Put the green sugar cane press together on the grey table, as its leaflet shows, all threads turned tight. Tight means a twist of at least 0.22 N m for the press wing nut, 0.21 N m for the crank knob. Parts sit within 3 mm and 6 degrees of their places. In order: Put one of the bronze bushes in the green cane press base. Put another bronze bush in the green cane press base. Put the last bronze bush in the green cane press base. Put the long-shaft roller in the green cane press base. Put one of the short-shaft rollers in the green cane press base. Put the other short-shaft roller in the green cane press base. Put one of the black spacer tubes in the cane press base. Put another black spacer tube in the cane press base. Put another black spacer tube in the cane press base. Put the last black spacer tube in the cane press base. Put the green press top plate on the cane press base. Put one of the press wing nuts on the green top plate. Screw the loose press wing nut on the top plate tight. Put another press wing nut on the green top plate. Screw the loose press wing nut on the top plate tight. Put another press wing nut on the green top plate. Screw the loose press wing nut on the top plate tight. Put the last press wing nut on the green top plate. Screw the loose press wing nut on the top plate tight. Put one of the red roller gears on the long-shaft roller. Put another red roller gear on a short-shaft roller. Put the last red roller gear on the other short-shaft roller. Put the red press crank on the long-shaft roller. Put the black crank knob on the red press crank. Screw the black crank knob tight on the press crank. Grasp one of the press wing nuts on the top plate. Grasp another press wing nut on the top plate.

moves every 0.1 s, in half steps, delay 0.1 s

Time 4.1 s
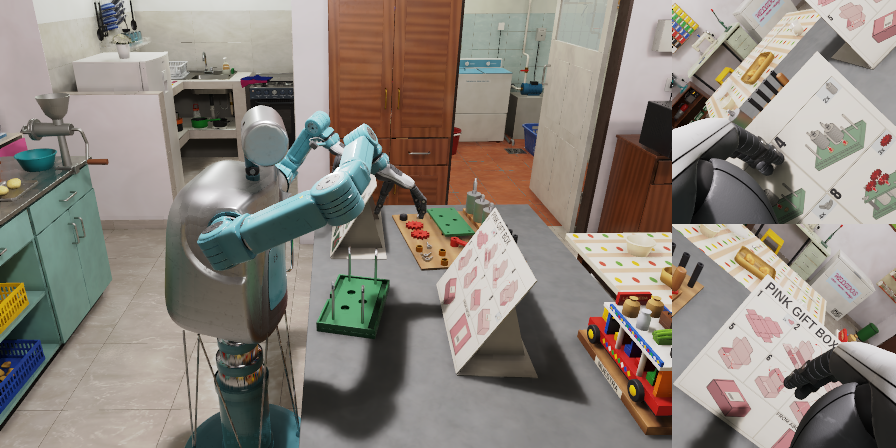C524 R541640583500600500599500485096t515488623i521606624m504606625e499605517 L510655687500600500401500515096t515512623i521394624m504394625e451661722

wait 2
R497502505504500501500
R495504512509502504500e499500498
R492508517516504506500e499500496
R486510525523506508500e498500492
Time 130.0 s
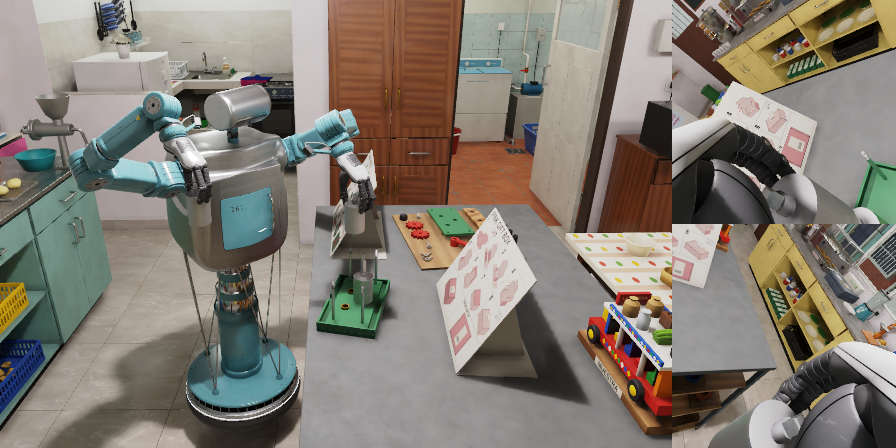C524 R415616553500600501563500422048t515513625i523575626m506575626e341609582 L511638583500600501429499571048t515485625i524423626m507423625e504604673

L478588458e481544460
L479588462500498500500e482548465
L483590467e482550465
L484590471498498501500e488562472
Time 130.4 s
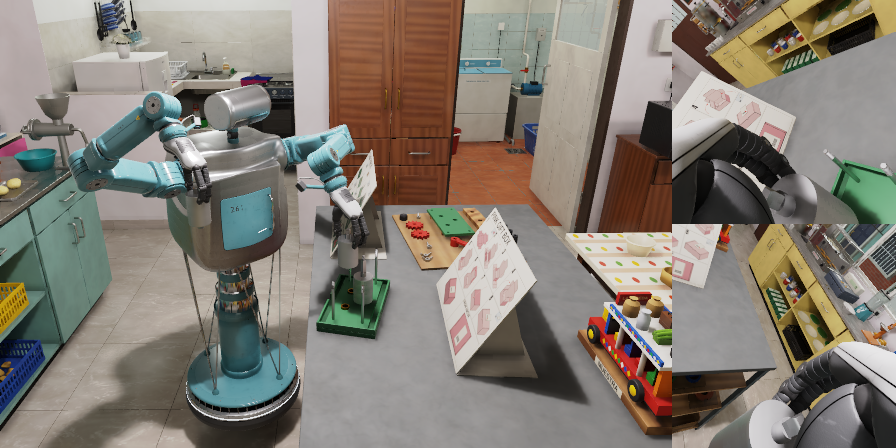C524 R415615553500600501563500422048t515513625i523575626m506575626e341609582 L506659573500600501428499570048t515485625i524423626m507422625e501614664

L489584482e499566482
L496568493e505556488
L499546502e510544497
L499526504e508530500
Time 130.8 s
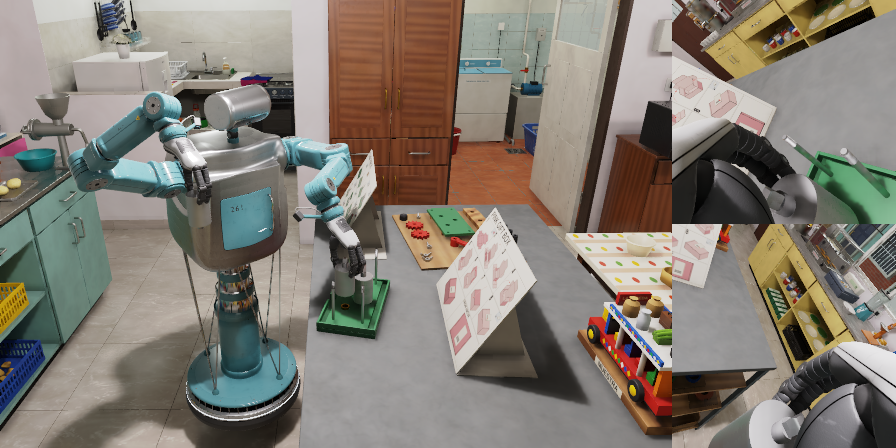C524 R415616553500600501563500422048t515513625i523575626m506575626e341609582 L504678570499600501428499569048t515485625i524423626m507422625e500628660

L499508502e502510499
Le499500498
hold
hold
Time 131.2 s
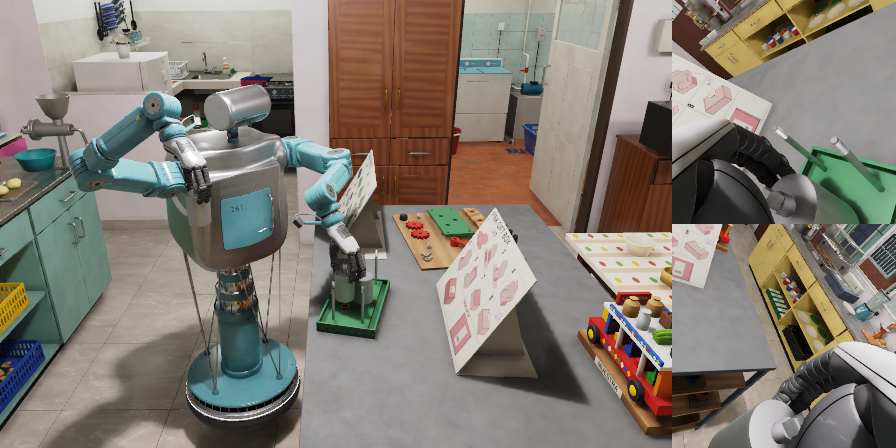C524 R415616553500600501563500422048t515513625i523575626m506575626e341609582 L504681570499600500428499569048t515485625i524423626m507422625e501632660

L501492502
L501496502
L501502502
L499504502499498498500
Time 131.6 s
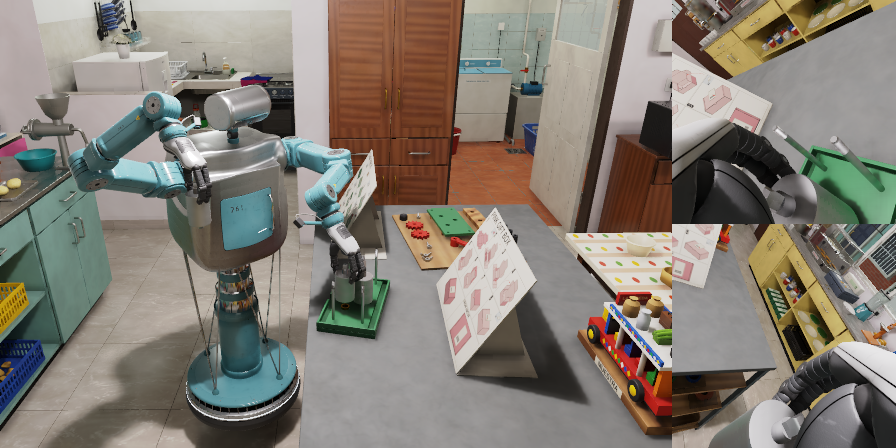C524 R415616553500600501563500422048t515513625i523575626m506575626e341609582 L505681570499600500428499569048t515485625i524423626m507422625e501632660

L499504502
L499504502e499516498
L499502502e500514500
L501498502e500504500
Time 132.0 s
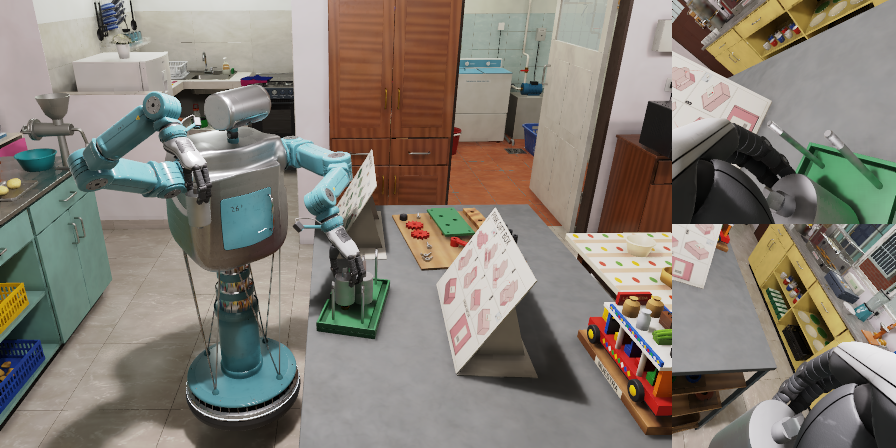C524 R415616553500600501563500422048t515513625i523575626m506575626e341609582 L504684570500600500427500569048t515485625i524423626m507422625e501634659

L501496502
L499498502
L499500502
L499502502
